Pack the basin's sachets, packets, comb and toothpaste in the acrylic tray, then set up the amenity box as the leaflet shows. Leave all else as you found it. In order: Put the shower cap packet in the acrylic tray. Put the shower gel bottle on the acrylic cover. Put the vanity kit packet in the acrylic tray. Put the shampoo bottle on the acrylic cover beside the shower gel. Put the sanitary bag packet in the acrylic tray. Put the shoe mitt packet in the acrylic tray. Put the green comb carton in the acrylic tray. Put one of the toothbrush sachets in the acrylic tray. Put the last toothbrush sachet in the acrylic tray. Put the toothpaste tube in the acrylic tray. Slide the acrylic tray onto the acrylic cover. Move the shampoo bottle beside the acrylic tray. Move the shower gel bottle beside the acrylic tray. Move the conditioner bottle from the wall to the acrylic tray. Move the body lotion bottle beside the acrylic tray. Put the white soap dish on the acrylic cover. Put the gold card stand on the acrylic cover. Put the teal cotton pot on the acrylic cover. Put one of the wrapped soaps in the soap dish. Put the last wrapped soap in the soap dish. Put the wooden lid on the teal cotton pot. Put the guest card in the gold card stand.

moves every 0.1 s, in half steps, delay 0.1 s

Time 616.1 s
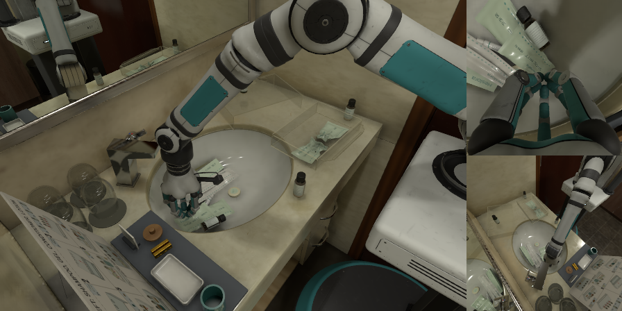C543 R461665381495599489417490445013t500485647i514496646m508511647r492512647l487495646e535533368

R558464514486502515500t500489500i511496500m507510500r493509500l489497500
R588502522484502517500t500489500i511496500m507510500r493510500l488496500
R592522523486502517500t500489500i512496500m507510500r493510500l488496500
R578520518487502514500t500489499i512496500m507510500r492510500l488496500
R558516512492500509500t500491500m506507500r494508500l491497500
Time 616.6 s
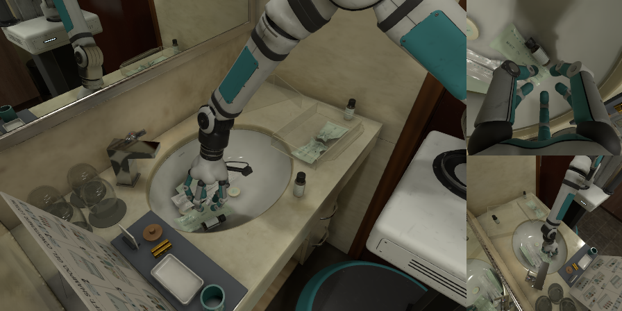C543 R478662384481596477419472449046t500468647i529490646m518525647r482525647l470490646e546521374

R538510508t500495500
R520504503498500501500
hold
hold
hold
